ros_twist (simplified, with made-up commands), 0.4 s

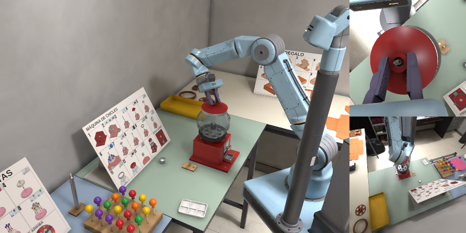R 433 234 286, -64 -10 -76, -15 99 0, 26. Base. Camera -616 843 918, 80 -33 -50, -38 -92 0

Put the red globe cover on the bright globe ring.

twist: {linear: {x: 0.000, y: 0.000, z: 0.000}, angular: {x: 0.00, y: 0.00, z: 0.00}}
gripper: {position: 0.041}
cmd_vel: {linear: {x: 0.000, y: 0.000}, angular: {z: 0.000}}
